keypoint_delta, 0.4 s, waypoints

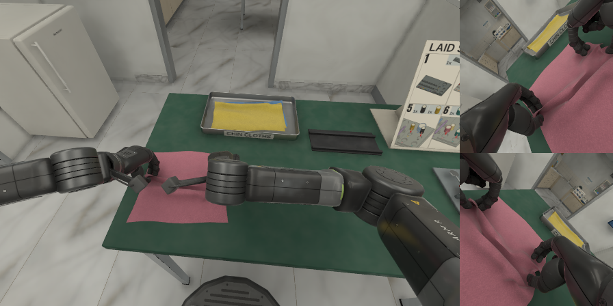R -31 500 300, 2 100 6, -13 -6 99, 31, tips 15 23 124, 24 69 126, 6 69 125, -10 40 66, -21 39 60. L -225 502 317, -1 100 6, -32 6 -95, 9, tips 15 -36 123, 23 -60 125, 6 -60 125, -10 -40 62, -22 -40 56. Base. Head 6 49. Camera 516, 0 78 62, 100 0 0

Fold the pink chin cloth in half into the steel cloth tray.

R500505494502500487499499512t500488501i500500500m500501500l500500500 L499502494498500494501500503t500504501i500500500m500500500r500500502l501500502 B500500500 E501500
